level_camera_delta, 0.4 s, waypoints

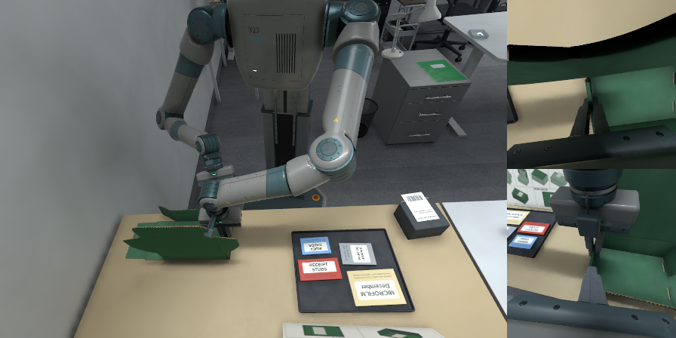R -174 789 498, 16 77 -62, -99 14 -8, 0. L -167 830 420, 0 100 0, -100 0 3, 9. Base. Camera 883, -7 74 67, 100 9 0

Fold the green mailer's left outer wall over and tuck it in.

R495522500501500501501 L500509501500500500499 B500500500
